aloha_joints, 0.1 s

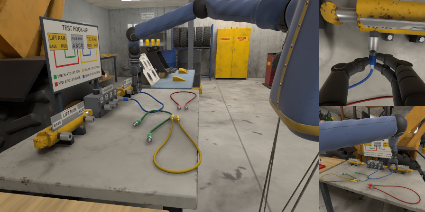R joints 109 45 -132 69 -68 22 -163, 888 -573 61, -1 0 -100, 12 -99 0, 12, tips 0 -17 175, 15 19 178, -15 16 178. Torso joints 680. Base. Camera 331 758 354, 28 -92 -27, -96 -28 -2
[1.895, 0.778, -2.299, 1.211, -1.188, 0.380, -2.837, 0.08, 0.000, -0.017, 0.175, 0.015, 0.019, 0.178, -0.015, 0.016, 0.178, 0.680, 0.000, 0.000, 0.000]

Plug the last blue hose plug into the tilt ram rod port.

[1.893, 0.773, -2.299, 1.202, -1.187, 0.383, -2.840, 0.00, 0.000, 0.017, 0.157, 0.015, -0.009, 0.165, -0.015, -0.012, 0.164, 0.680, 0.000, 0.000, 0.000]
